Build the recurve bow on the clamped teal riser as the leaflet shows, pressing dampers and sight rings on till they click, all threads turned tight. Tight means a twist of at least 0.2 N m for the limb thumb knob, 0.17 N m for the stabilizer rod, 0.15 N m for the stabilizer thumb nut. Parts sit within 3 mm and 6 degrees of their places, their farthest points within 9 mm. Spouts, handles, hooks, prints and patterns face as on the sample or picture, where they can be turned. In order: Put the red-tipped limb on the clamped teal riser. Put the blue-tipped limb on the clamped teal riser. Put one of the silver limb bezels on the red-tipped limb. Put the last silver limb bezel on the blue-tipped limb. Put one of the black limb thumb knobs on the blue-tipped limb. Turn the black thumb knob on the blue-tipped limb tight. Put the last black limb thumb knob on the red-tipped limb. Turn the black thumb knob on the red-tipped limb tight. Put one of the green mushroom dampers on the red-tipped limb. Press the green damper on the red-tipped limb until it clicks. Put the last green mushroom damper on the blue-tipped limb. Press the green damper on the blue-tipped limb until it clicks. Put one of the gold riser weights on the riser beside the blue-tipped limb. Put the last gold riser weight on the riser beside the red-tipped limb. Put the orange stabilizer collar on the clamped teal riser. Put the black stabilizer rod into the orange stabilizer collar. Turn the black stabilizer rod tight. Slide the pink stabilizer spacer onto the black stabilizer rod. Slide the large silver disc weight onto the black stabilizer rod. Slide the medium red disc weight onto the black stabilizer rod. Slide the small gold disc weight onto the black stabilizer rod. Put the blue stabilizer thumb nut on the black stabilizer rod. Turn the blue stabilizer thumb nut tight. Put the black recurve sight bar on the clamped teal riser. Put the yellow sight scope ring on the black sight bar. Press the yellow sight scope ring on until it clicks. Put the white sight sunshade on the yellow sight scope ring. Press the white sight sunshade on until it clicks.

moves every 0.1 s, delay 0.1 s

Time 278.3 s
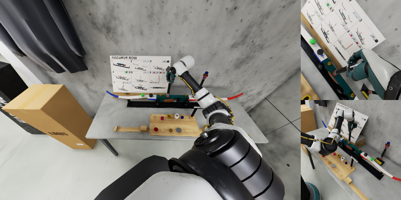C547 R538619410500600500464500593021t515529625i523565625m506565625r490540566l479539559e575595317 E466547

Rt500510497i500497499m500496498
R499499499t502521493i499494497m500492496r500500497l500500498
Rt502523492i499493497m500490496
R499498499501503500500t502521493r500500497l501500497
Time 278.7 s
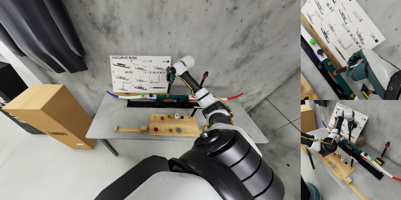C547 R538619411500600500464500593017t516531624i524563625m506564625r490540564l479539558e575595317 E466547

R499498500501509500500t502521492i498492497m499490496r500500497
R499498500500516500500t502522492i498491497r500500497l501500498
R499498500500523500500t502523492m499489496r500500497l500500498
R499498500500528500500t504526490i498490497m500488495r500500497l500500498
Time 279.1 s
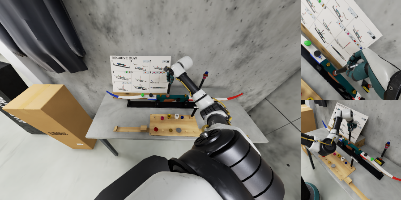C547 R537619411500600500479500598017t514531624i524562625m506564625r490540561l479539555e573597317 E466547

R499498500500529500500l500500498
R500498500500529500500t507526490m499487495r500501498l500501498
R500498499500529499500
R500498499500528499500t510527490r499501499l500501499
